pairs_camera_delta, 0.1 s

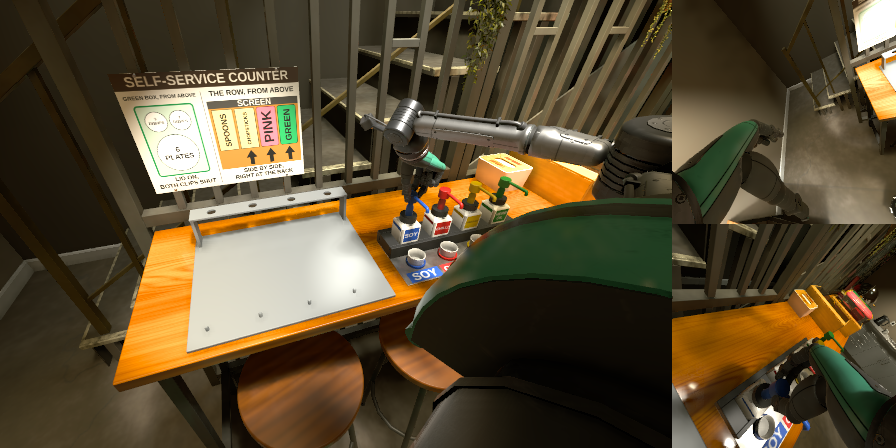R 184 -73 698, -1 80 60, 73 -40 55, 20, tips 15 28 124, 24 63 125, 5 63 125, -10 43 56, -22 42 51. L -492 61 -111, -1 81 59, 71 42 -57, 96, tips 15 12 123, 21 -106 124, 4 -106 125, -13 -107 122, -28 -104 102. Base. Head -45 36. Camera 524, 1 -81 -59

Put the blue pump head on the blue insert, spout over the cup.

R: position x=+0 y=+2 z=+1 rotation rx=-0.2 ry=+0.0 rz=-0.1 grip=+1 thumb thumb_x=+0 thumb_y=-1 thumb_z=+0 index index_x=+0 index_y=+2 index_z=+0 middle middle_x=+0 middle_y=+1 middle_z=+0 ring ring_x=+0 ring_y=+0 ring_z=+0 little little_x=+1 little_y=-1 little_z=+0 | L: position x=+1 y=-1 z=+1 | base forward=+0 left=+0 turn_left=+0.0
